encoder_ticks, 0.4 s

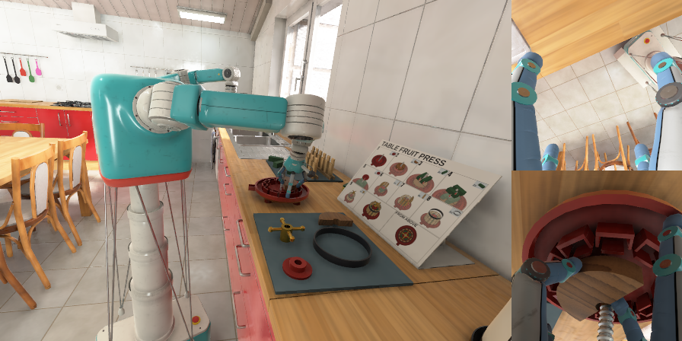R joints 76 61 -85 96 95 -57 -86, 504 -231 72, 12 26 -96, -71 70 10, 45, tips 0 -29 123, 83 0 119, 0 30 123, -85 0 118. L joints 91 62 -69 100 -76 97 -31, 457 233 264, 0 0 -100, 0 -100 0, 126, tips 0 73 123, 73 0 123, 0 -73 123, -73 0 123. Torso joints 533. Base. Camera -113 -889 416, 53 78 -32, 84 -54 8
2914,2741,1081,3142,3131,1404,1065,45,0,-29,123,83,0,119,0,30,123,-85,0,118,3084,2749,1266,3183,1183,3150,1692,126,0,73,123,73,0,123,0,-73,123,-73,0,123,533,0,0,2048

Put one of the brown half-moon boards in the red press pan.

2927,2700,1074,3087,3160,1344,1036,30,0,-10,115,86,0,117,0,3,111,-85,0,118,3085,2749,1266,3184,1183,3150,1693,126,0,73,123,73,0,123,0,-73,123,-73,0,123,533,0,0,2048
